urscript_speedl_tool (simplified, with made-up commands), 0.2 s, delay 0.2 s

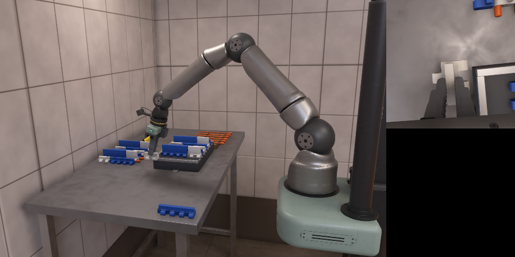R -179 413 1280, -25 97 7, 29 0 96, 11. Base. Camera 507, -1 24 97, 100 2 0

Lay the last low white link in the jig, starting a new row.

speedl(in_tool([-0.054, 0.139, -0.006, 0.02, 0.00, -0.06]), a=5)
rq_move(255)
set_base([0.000, 0.000, 0.00])
